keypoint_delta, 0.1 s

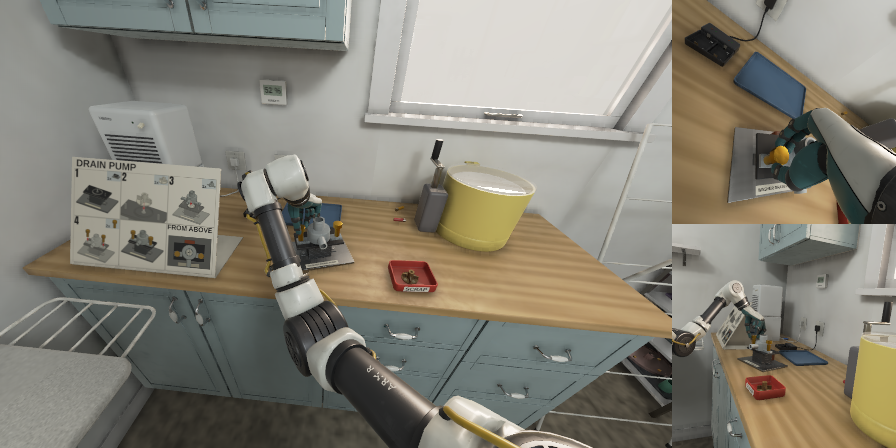R -82 381 556, -1 100 0, 20 1 98, 20, tips 14 28 124, 23 64 125, 5 63 125, -10 40 59, -21 40 54. Base. Head -32 28. Camera 504, 3 55 83, 100 -5 0

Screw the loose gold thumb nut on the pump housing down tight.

R498500500500501498505500506t500498500i500503500m500502500r500500502l500500501 B500500500
